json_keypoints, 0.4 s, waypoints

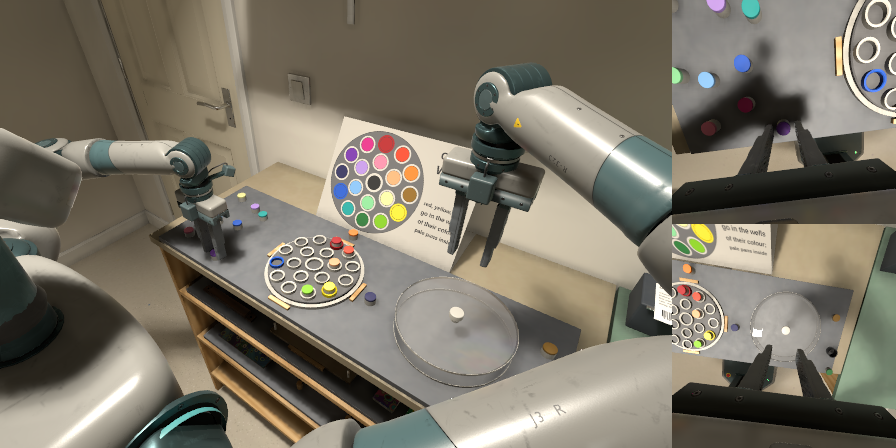R 560 -269 248, 0 0 -100, 0 -100 0, 44. L 448 308 42, 0 0 -100, 0 -100 0, 40. Base. Camera 54 -364 664, 64 47 -61, 58 -81 -1
{"right": {"points": [559.9, -268.4, 367.8, 559.8, -236.9, 247.7, 559.8, -300.9, 248.0]}, "left": {"points": [448.1, 307.3, 162.4, 447.7, 277.9, 42.3, 447.8, 337.5, 42.5]}, "base": [0.0, 0.0, 0.000]}

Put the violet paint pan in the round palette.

{"left": {"points": [448.0, 306.9, 156.9, 447.9, 277.6, 36.8, 448.0, 337.2, 37.0]}, "base": [0.0, 0.1, 0.000]}
